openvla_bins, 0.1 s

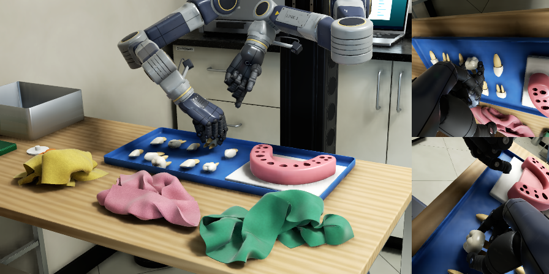R 15 6 1560, 10 84 53, 91 13 -39, 16, tips 15 25 124, 15 69 125, 6 43 72, -10 40 64, -21 39 57. L 95 -104 1503, -20 69 -69, 40 -59 -70, 31, tips 15 -15 124, 16 -78 125, 6 -43 75, -10 -40 66, -22 -39 60. Base. Camera 560, -4 -94 -33

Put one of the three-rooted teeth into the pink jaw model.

129 121 126 135 126 123 4 128 129 129 128 127 129 128 128 127 128 128 127 128 129 127 125 128 136 126 139 124 82 128 128 128 128 128 128 128 128 128 128 128 128 128 128 128 128 128 128
